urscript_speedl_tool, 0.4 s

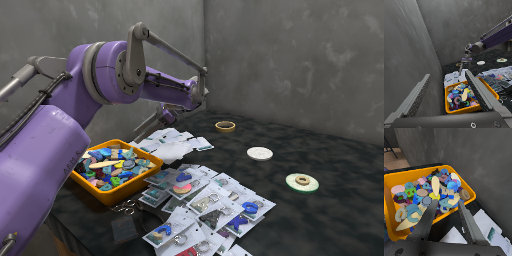R -193 336 771, -81 58 -6, -19 -17 97, 47. L -465 128 583, 69 8 72, 69 21 -69, 80. Camera 451, -2 38 92, 100 4 0

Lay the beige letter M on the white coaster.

speedl(in_tool([-0.007, 0.007, 0.035, 0.13, 0.02, -0.09]), a=5) # right
rq_move(106) # right
speedl(in_tool([0.000, 0.000, 0.000, 0.00, 0.00, 0.00]), a=5) # left
rq_move(0) # left
